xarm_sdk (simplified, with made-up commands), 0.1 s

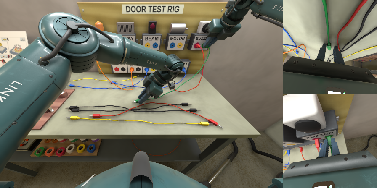R 667 -349 212, 59 1 -81, 0 -100 -1, 11. L 451 3 20, -1 58 -82, -100 -2 0, 24. Base. Head 0 40. Camera 111 0 336, 77 0 -64, 0 -100 0
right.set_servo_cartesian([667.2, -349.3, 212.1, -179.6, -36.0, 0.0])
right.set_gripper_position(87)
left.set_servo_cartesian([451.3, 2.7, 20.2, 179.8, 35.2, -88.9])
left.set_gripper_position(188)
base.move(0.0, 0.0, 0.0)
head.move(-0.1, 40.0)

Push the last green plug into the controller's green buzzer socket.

right.set_servo_cartesian([679.5, -349.3, 210.3, -179.6, -34.5, 0.0])
right.set_gripper_position(2)
left.set_servo_cartesian([453.1, 2.4, 15.1, 179.7, 35.2, -89.0])
head.move(-0.2, 39.9)
